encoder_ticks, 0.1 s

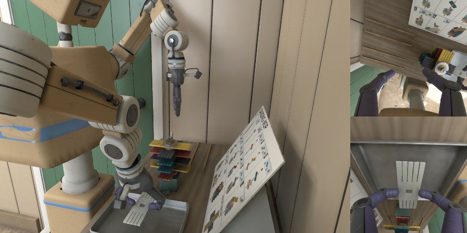R joints 108 36 -124 126 -43 -2 -4, 311 -153 58, 1 34 -94, -100 3 0, 37, tips 0 -27 130, 0 27 130. L joints 147 15 -125 117 -49 40 -60, 324 157 243, 0 0 -100, 33 -94 0, 60, tips 0 39 146, 0 -38 147. Torso joints 510. Base. Camera 522 -631 465, -24 93 -29, 97 25 0
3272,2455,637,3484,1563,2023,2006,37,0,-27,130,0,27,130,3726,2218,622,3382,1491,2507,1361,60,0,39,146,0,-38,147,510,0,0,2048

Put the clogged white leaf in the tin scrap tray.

3252,2454,630,3476,1570,2007,1992,22,0,-25,129,0,24,129,3725,2217,622,3381,1491,2507,1361,60,0,39,146,0,-39,147,510,0,0,2048
